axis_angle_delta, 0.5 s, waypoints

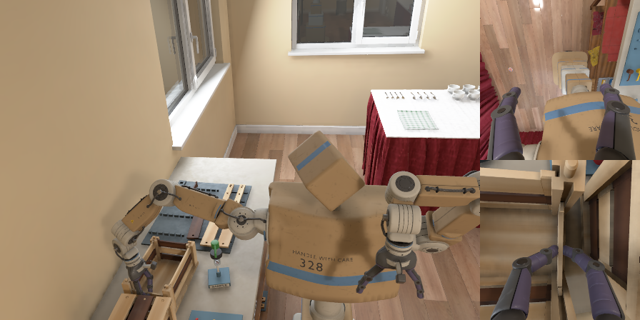R 33 -668 85, 10 25 -96, 99 -11 7, 1, tips 0 -9 145, 0 9 146. L 251 132 439, 0 0 -100, 0 -100 0, 126, tips 0 75 146, 0 -74 147. Base. Camera 1016 -81 1271, -85 -17 -50, -16 98 -6

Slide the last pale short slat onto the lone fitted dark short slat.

right position: 0.1 0.0 0.0; rotation: -0.50 0.44 0.75 0.4; gripper: 1.1; thumb: 0.0 -0.5 0.0; index: 0.0 0.5 0.0
left position: 0.1 0.1 0.0; rotation: -0.65 -0.76 0.00 0.1
base: 0.0 0.0 0.0
